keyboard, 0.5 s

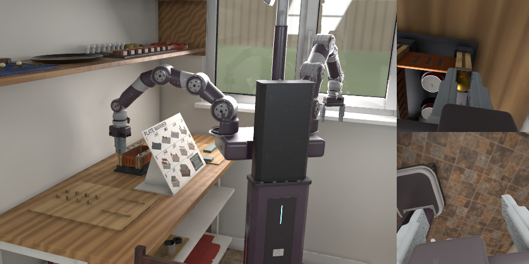R 709 481 2114, 0 100 0, 98 0 17, 94. L -364 611 1911, 0 100 0, -91 0 42, 18. Base. Camera 717, 1 26 97, 100 -2 0

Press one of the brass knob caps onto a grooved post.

L> r1 z11
